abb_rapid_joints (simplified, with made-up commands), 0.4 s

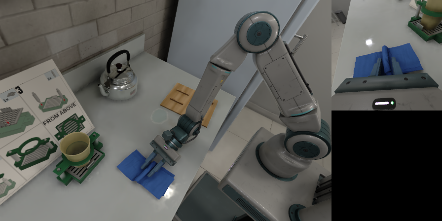R joints -9 47 24 129 122 38 -5, 389 370 17, 5 82 -57, 100 -6 1, 27. Torso joints 588. Camera 228 601 646, 37 -58 -73, -73 -67 16
MoveAbsJ [-9.4,46.9,23.5,129.5,121.8,37.8,-5.0], v10, fine, tool0;
g_MoveTo 27.4;
Set_torso [587.6];

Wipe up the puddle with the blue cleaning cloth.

MoveAbsJ [-9.8,47.2,23.2,129.1,122.0,37.3,-5.4], v10, fine, tool0;
g_MoveTo 8.9;
